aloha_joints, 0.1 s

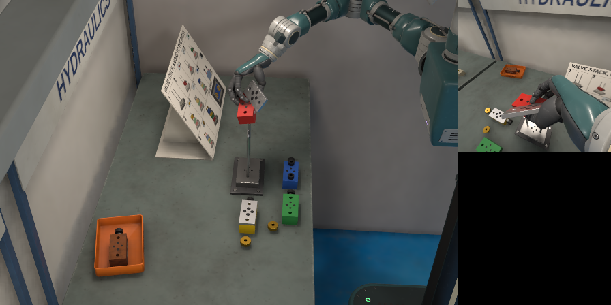R joints 93 57 -91 107 81 -43 64, 583 -85 298, -3 57 -82, 100 5 -1, 25, tips 15 24 124, 20 51 119, 3 77 126, -13 74 121, -28 72 109. Torso joints 795. Base. Camera 529 1405 1334, 6 -77 -64, -100 -7 -1
[1.626, 1.002, -1.589, 1.871, 1.418, -0.755, 1.111, 0.26, 0.015, 0.024, 0.124, 0.020, 0.051, 0.119, 0.003, 0.077, 0.126, -0.013, 0.074, 0.121, -0.028, 0.072, 0.109, 0.795, 0.000, 0.000, 0.000]

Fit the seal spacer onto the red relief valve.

[1.631, 1.004, -1.586, 1.872, 1.423, -0.760, 1.109, 0.10, 0.016, 0.062, 0.108, 0.020, 0.050, 0.119, 0.005, 0.053, 0.116, -0.012, 0.066, 0.120, -0.027, 0.069, 0.109, 0.795, -0.002, 0.000, -0.005]
